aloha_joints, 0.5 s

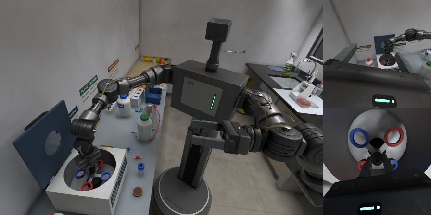R joints 87 23 -109 54 -72 9 36, 644 -304 167, 0 0 -100, -100 5 0, 31. L joints 68 46 -23 116 -56 8 -104, 548 158 643, 41 -91 -7, -87 -37 -32, 110. Torso joints 864. Base. Camera 890 264 940, -69 -46 -56, -59 80 7
[1.192, 0.802, -0.398, 2.017, -0.975, 0.142, -1.816, 1.00, 1.512, 0.396, -1.899, 0.941, -1.252, 0.154, 0.633, 0.28, 0.864, 0.000, 0.000, 0.000]

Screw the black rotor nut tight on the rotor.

[1.197, 0.802, -0.397, 2.015, -0.977, 0.144, -1.813, 1.00, 1.508, 0.389, -1.884, 0.924, -1.270, 0.157, 1.757, 0.00, 0.863, 0.000, 0.000, 0.000]
